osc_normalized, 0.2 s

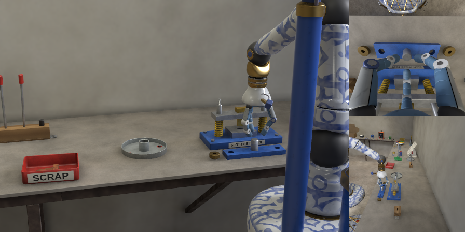R 414 44 82, 0 0 -100, 50 86 0, 37, tips 0 -27 147, 23 14 146, -23 13 147. Base. Camera -1044 708 657, 92 -25 -32, -26 -97 0

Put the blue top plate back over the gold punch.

[-0.012, 0.002, -0.024, 0.004, -0.003, -0.014, 0.47, 0.000, 0.000, 0.000, 0.000, 0.000, 0.000, 0.000, 0.000, 0.000, 0.000, 0.000, 0.000]
